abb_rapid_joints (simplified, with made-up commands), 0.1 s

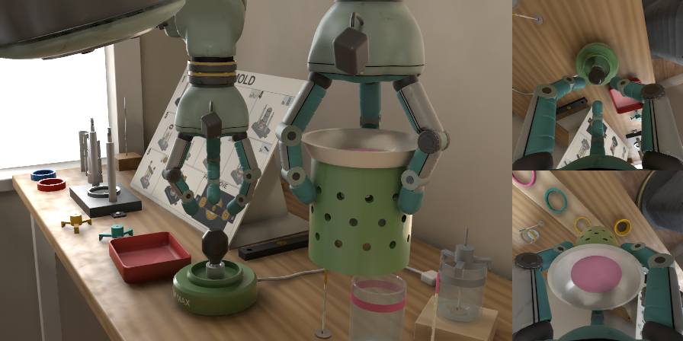R joints 109 51 -94 78 -128 130 57, 538 -389 230, 0 -1 -100, -23 97 -1, 79, tips 0 -48 146, 38 23 146, -44 25 147. L joints 102 -8 -102 59 -105 102 -143, 538 -106 136, 0 0 -100, -100 -6 0, 42, tips 0 30 146, 25 -15 146, -25 -15 146. Torso joints 279. Base. Camera 222 -760 368, 49 84 -25, 87 -50 1
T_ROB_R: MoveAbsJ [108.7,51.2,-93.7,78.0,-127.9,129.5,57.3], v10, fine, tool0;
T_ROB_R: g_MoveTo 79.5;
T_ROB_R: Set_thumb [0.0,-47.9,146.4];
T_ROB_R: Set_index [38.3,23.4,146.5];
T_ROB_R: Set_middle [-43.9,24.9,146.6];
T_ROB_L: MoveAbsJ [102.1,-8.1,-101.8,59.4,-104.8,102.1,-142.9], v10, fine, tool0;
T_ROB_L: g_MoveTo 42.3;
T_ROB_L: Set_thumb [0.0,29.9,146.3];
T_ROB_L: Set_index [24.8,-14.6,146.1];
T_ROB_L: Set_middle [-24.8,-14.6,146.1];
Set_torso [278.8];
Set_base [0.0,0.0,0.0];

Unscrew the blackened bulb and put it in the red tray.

T_ROB_R: MoveAbsJ [108.9,51.2,-93.7,78.0,-128.0,129.7,57.2], v10, fine, tool0;
T_ROB_R: g_MoveTo 64.6;
T_ROB_R: Set_thumb [0.0,-24.6,141.5];
T_ROB_R: Set_index [6.1,9.4,135.5];
T_ROB_R: Set_middle [-9.0,7.8,135.6];
T_ROB_L: MoveAbsJ [99.7,-7.9,-102.9,60.5,-105.4,98.8,-150.0], v150, fine, tool0;
T_ROB_L: g_MoveTo 45.7;
T_ROB_L: Set_thumb [0.0,30.9,146.3];
T_ROB_L: Set_index [27.0,-15.5,147.0];
T_ROB_L: Set_middle [-27.0,-15.5,147.0];
